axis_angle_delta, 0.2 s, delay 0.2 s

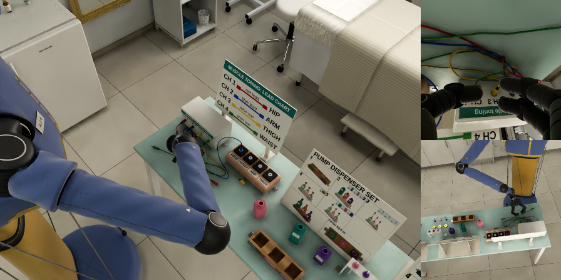R 668 62 917, 38 45 -81, -56 81 18, 22, tips 0 -23 159, 15 21 160, -15 21 160. Base. Camera 344 -920 2337, 24 55 -80, 92 -39 0

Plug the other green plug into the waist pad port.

position: -3.7 2.9 -1.1; rotation: -0.54 -0.16 0.83 29.8; thumb: 0.0 -0.1 0.1; index: 0.0 0.1 0.0; middle: 0.0 0.0 0.0
base: 0.0 0.0 0.0
